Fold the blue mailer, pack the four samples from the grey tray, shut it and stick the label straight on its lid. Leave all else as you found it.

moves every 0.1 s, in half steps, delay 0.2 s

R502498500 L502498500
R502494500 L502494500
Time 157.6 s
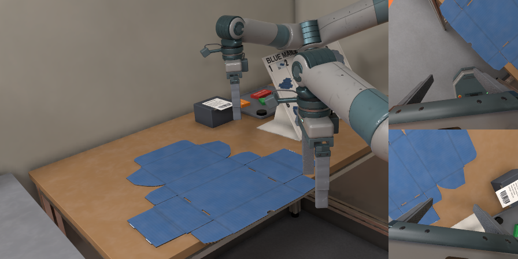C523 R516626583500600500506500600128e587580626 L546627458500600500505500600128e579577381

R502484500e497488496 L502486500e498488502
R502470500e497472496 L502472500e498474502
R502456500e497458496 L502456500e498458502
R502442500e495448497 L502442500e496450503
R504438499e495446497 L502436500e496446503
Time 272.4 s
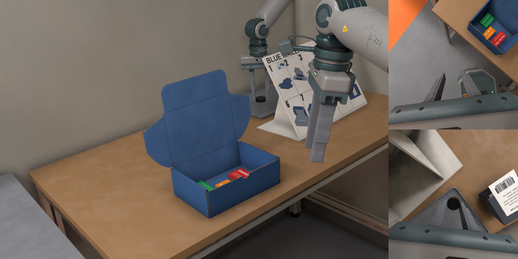C523 R544640648500600500401500516038e606518671 L543601447483598501508500600050e592553372

R394402425500558498500
R389412417500560498500
R405420401500560500500
R432430383500560500500
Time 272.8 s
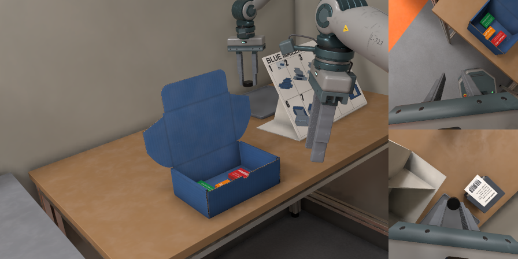C523 R528618637500600500411500546038e595513668 L543601447483598501508500600050e592553372

R480448365500560502500e432502463
R525466355500560500500e449510469
R555480350500560500500e457516470
R569486348500560500500
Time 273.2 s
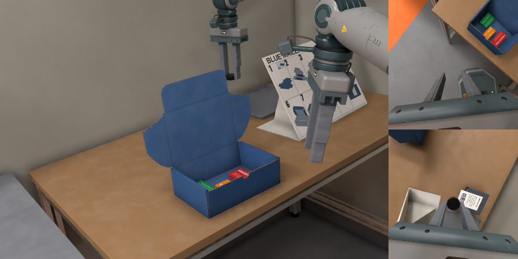C523 R517607617500600500433500574038e583514662 L543601447483598501508500600050e592553372

R569488348498560498500
R569488348498560498500
R569488350498562498500
R569490350500562500500
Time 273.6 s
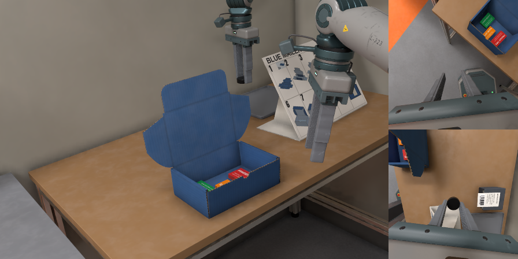C523 R526605594499600501459499591038e578517658 L543601447483598501508500600050e592553372

R559492348500560500500e426556408
R542498346500560500500e422560392
R502510348498560498500e421560376
R465524356498562500500e428560367
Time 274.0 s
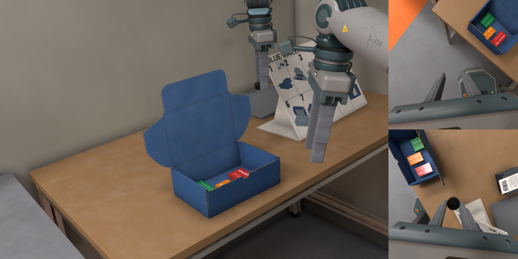C523 R538603564500600501499499600038e564529641 L543601447483598501508500600050e592553372

R428534365498562500500
R409538374498560502500
R400540381498560502500
R396540384498560502500
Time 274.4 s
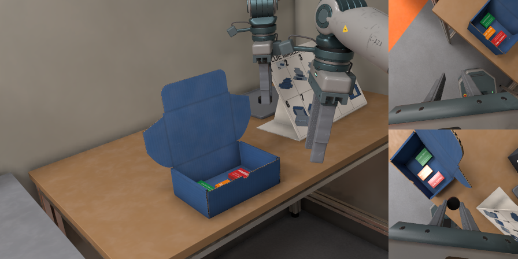C523 R534607542501600501531499595038e554537624 L543601447483598501508500600050e592553372

R396540384500560502500e463524358
R396542384501558504500e468518351
R394544384501552504500e473508346
R397550388499542504500e485506343
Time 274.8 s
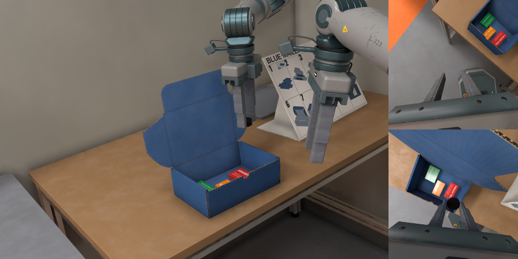C523 R514615519502600501566498575038e545544593 L543601447483598501508500600050e592553372

R411576406499528504500e498508349
R431604427
R458636460
R477644483
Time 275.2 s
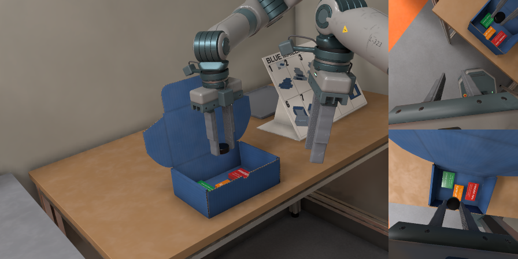C523 R497626500502600501582498558038e543545566 L543601446483598501508500600050e592553372

R494618501
R499578506
R499548508
R501536506
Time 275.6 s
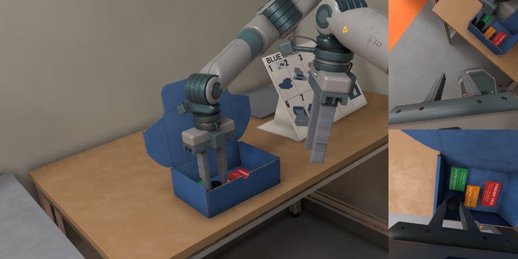C523 R493646495502600500582498557038e548550553 L543601446483598501508500600050e591553372

R501524504
hold
hold
hold
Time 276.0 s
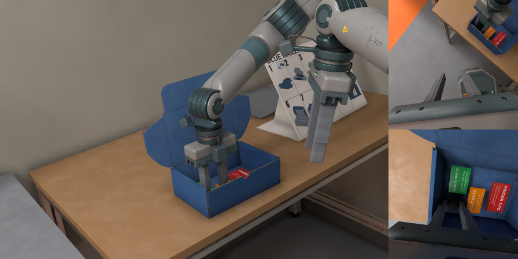C523 R493654496501600500582499557038e551552548 L543601447483598501508500600050e591553372

hold
hold
R505496503
R505496505
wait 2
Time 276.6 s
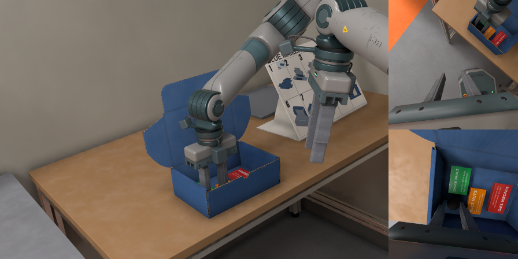C523 R493654496500600500582500557038e551553548 L543601447483598501508500600050e592553372

hold
hold
R502496502500500500514
R502496502500500500510
hold
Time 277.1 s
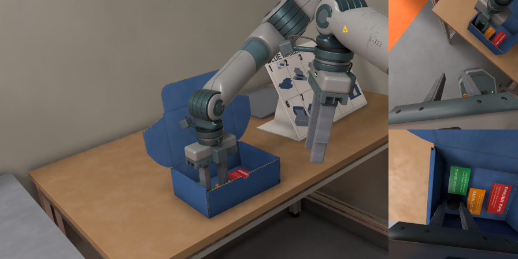C523 R493654496500600500582500557038e551553548 L543601447483598501508500600050e592553372

hold
R505476503
R504430501e477482548
R503382504e460466575
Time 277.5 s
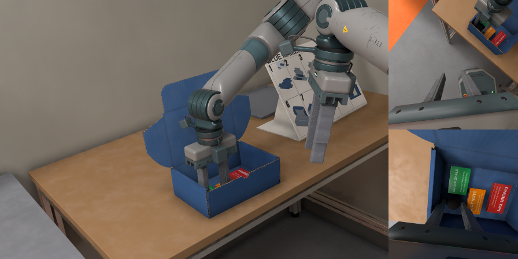C523 R493654496500600500582499557048e551552548 L543601447483598501508500600050e592553372

R502350502e456452575
R512352514500496500500e461452577
R539386543500484502500
R566426577503470504500
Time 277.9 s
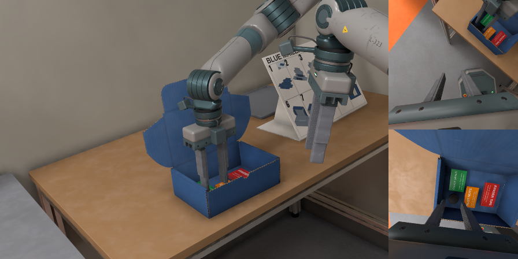C523 R493635496499600500582500557048e544546563 L543601447483598501508500600050e592553372

R590454604505460505500
R598460617505456505500e516496651
R605462622505454505500e522486650
R605462622505454505500e527480646
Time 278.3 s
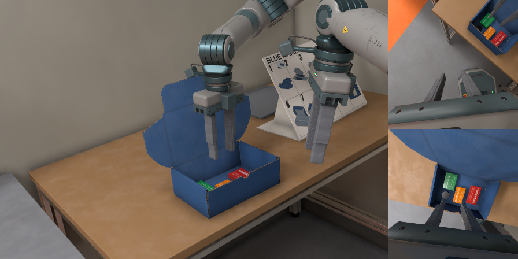C523 R501623506496600501573502568048e544546581 L543601446483598501508500600050e592553372

R607462622507454505500e534476638
R605462622507454505500e540470636
R603460624507454505500e546464633
R601462627507454505500e554458632
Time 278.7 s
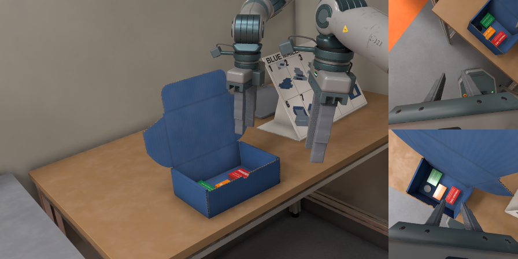C523 R519616527490600502552503585048e549543607 L543601447483598501508500600050e592553372

R599460627507454505500
R599460625505454505500
R597458625505462503500
R595460622504474501500
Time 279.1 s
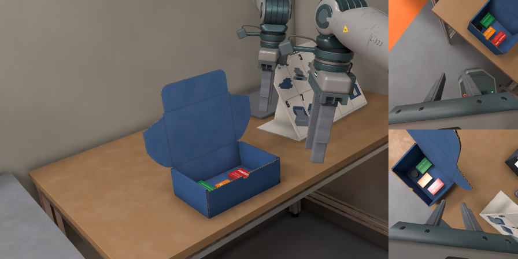C523 R538609550484599502524502597048e562534635 L543601447483598501508500600050e592553372

R570470589502486500500
R539484547502494500500
hold
hold
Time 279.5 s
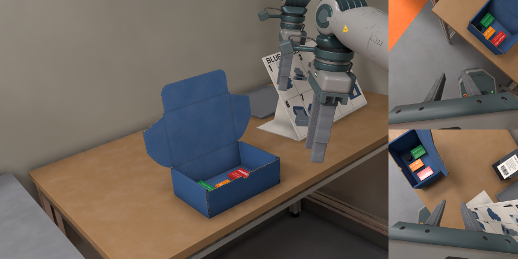C523 R552602569482598501509501600048e575528652 L543601447483598501508500600050e592553372

hold
hold
hold
hold
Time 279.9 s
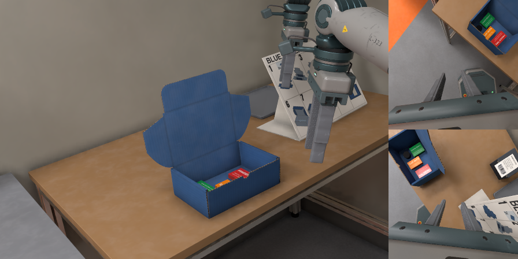C523 R552602569483598502508500600048e575528652 L543601447483599501508500600050e592553372

R504500499
hold
hold
hold
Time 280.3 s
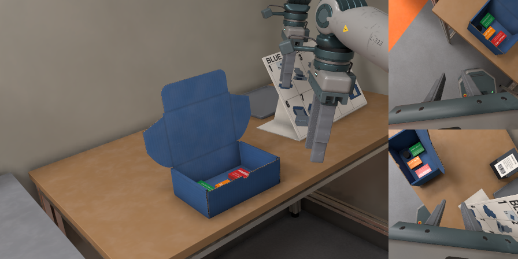C523 R553602569483598502508500600048e575528652 L543601447483598501508500600050e592553372

hold
B500501499
B501506495
B502513489
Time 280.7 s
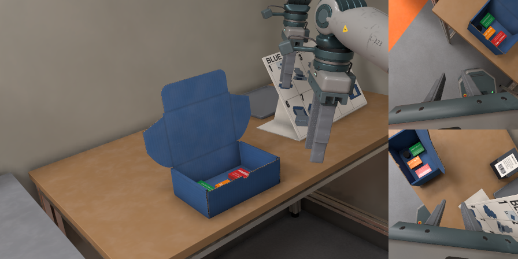C523 R553603569483598502509500600048e575528652 L543601447483598501508500600050e592553372

B503521482
B504528476
B505535470
B507542465
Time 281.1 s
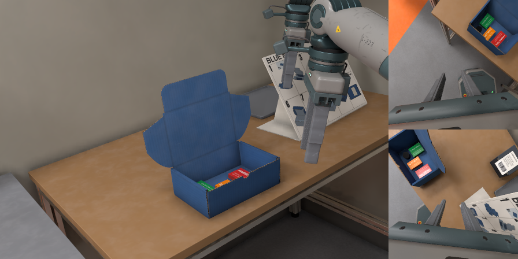C523 R554603567483598502513500599048e580528647 L538601445483598502513500599050e583553367

B508548460
B509553454
B510558450
B512563446
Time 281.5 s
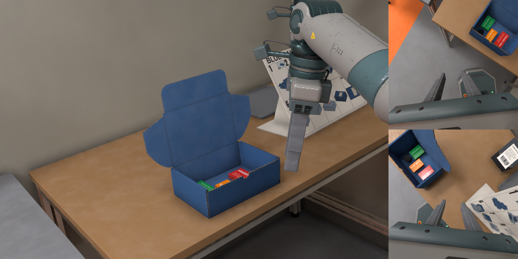C523 R556603558483598504524500597048e591528636 L527601439483598504524500597050e563553357

B513567443
B513570439
B513572437
B514574436
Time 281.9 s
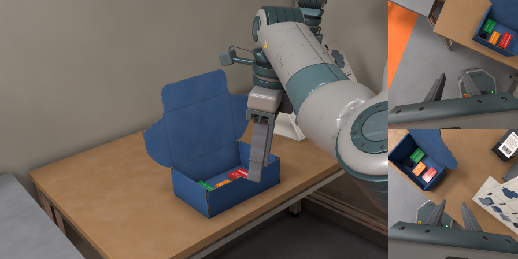C523 R556603546484598507540500592048e604528617 L508601433484598507539500592050e531553346

B515575436
B515576435
B514575435
B514574436
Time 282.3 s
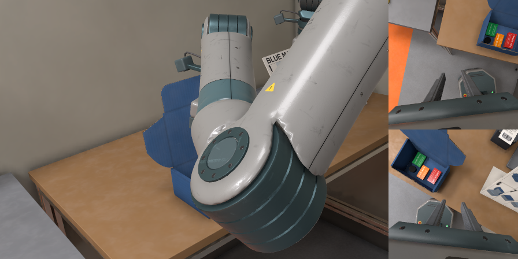C523 R556602534485598510554500584048e612528600 L490601430485598509553500585050e503553342

B513571438
B513569441
R502500502 B512565444
B511562447
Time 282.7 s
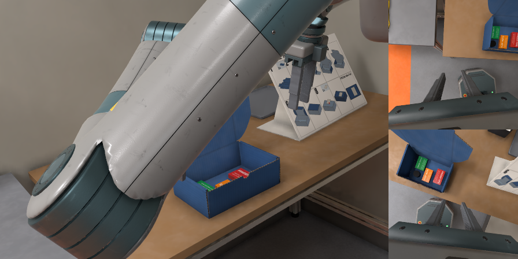C523 R551602519488598512570500572048e621528570 L466601431487598512569500572050e457553342

B510557451
B509552456
B508545461
B506539466
